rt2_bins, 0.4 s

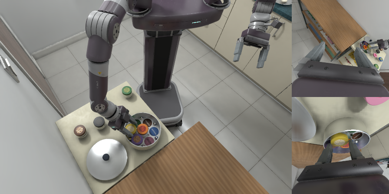R 517 -290 75, 22 49 -84, -91 40 0, 52. L 405 216 318, 76 -37 -53, -32 -93 18, 94. Base. Camera 846 -286 889, -51 9 -86, 16 99 1

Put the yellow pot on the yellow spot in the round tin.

0 128 128 119 129 129 128 72 128 128 128 128 128 128 0 128 128 128
